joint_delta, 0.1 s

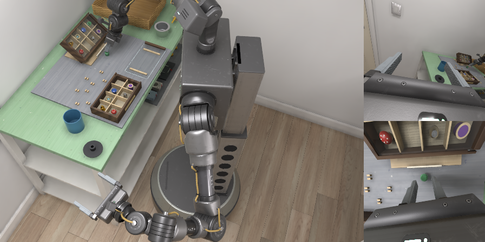R joints 97 60 -119 112 -57 -24 -31, 520 -421 71, 36 -7 -93, -19 -98 0, 36. L joints -17 42 59 123 -64 17 -111, 419 473 285, 85 -52 -7, -52 -85 7, 110. Torso joints 752. Base. Camera 145 936 1401, -2 -56 -83, -100 -3 4

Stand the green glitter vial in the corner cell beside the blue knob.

R470489500471530493479500 L501500499500500499500500 B500500500
